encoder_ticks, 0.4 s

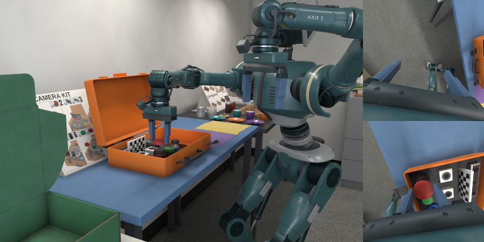R joints 94 1 -89 46 -88 93 10, 583 -16 118, 0 -1 -100, 58 -82 1, 47. L joints -30 134 39 84 127 -93 21, 461 351 299, 0 0 -100, 0 -100 0, 110. Torso joints 336. Base. Camera 1009 965 417, -45 -87 -21, -89 46 1
3113,2057,1030,2576,1044,3110,2165,47,1705,3573,2488,3004,3490,986,2286,110,336,0,0,2048

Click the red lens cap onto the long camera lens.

3110,2060,1029,2580,1043,3107,2168,39,1705,3573,2488,3004,3490,986,2286,110,336,0,0,2048
